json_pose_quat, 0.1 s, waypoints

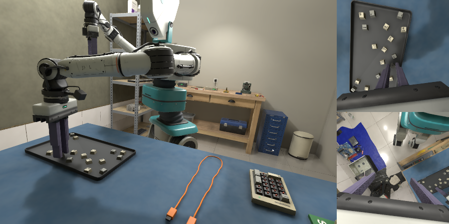R 395 -180 325, 0 0 -100, 0 100 0, 128. L 559 277 28, 0 1 -100, 58 81 1, 20. Camera 536 881 316, -51 -83 -25, -86 51 8
{"right": {"position": [0.395, -0.180, 0.325], "rotation": [0.000, 0.000, 1.000, 0.001], "gripper": 0.128}, "left": {"position": [0.559, 0.277, 0.028], "rotation": [0.001, -0.307, -0.952, -0.003], "gripper": 0.020}}

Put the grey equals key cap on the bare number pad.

{"right": {"position": [0.394, -0.179, 0.324], "rotation": [0.000, 0.008, 1.000, 0.001]}, "left": {"position": [0.540, 0.293, 0.046], "rotation": [-0.002, -0.303, -0.953, 0.000], "gripper": 0.000}}
